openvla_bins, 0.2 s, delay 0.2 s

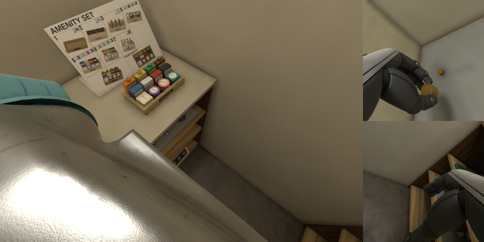R 305 562 518, 0 53 85, 93 -31 19, 96, tips 15 -12 123, 21 106 124, 4 106 125. L -631 204 324, -1 53 85, 98 18 -10, 18, tips 16 -30 124, 24 -63 125, 6 -63 125. Base. Head 40 58. Camera 1421, 0 -53 -85

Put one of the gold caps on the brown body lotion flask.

128 128 128 128 128 128 255 128 128 128 128 128 128 128 128 128 147 102 149 128 130 131 7 128 128 128 128 128 128 128 128 128 128 128 128 128 128
